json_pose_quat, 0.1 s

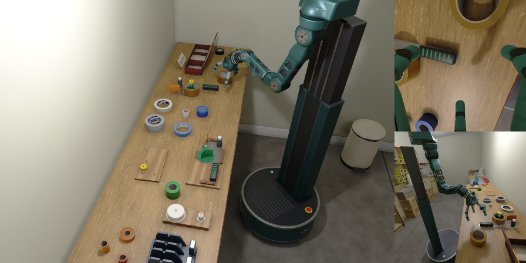R 185 -500 112, 7 -33 -94, -49 81 -32, 132, tips 0 -74 152, 65 37 152, -64 37 153. Base. Camera 1256 1050 1290, -37 -66 -66, -87 49 1
{"arm": {"position": [0.185, -0.500, 0.112], "rotation": [0.009, 0.257, -0.951, 0.170], "gripper": 0.132, "thumb": [0.000, -0.074, 0.152], "index": [0.065, 0.037, 0.152], "middle": [-0.064, 0.037, 0.153]}, "base": [0.000, 0.000, 0.000]}

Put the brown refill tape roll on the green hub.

{"arm": {"position": [0.147, -0.554, 0.109], "rotation": [0.021, 0.224, -0.963, 0.147], "index": [0.066, 0.038, 0.153], "middle": [-0.065, 0.038, 0.153]}}
